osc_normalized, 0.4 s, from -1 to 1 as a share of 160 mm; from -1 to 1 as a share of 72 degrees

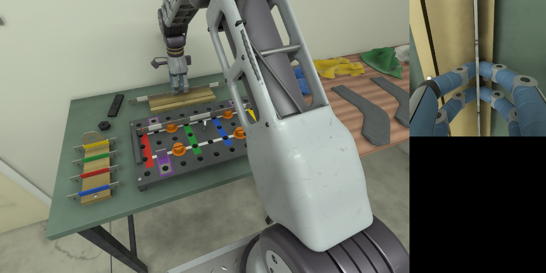R 970 26 9, 0 0 -100, 100 -1 0, 0, tips 18 -6 146, 18 7 146, -18 7 146, -18 -7 146. Camera 300 163 461, 64 -23 -73, -34 -94 0

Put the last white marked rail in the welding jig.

[0.000, 0.001, 0.084, 0.000, 0.000, 0.000, 1.00, 0.000, 0.053, -0.048, 0.000, -0.066, -0.075, 0.000, -0.067, -0.076, 0.000, 0.065, -0.069]
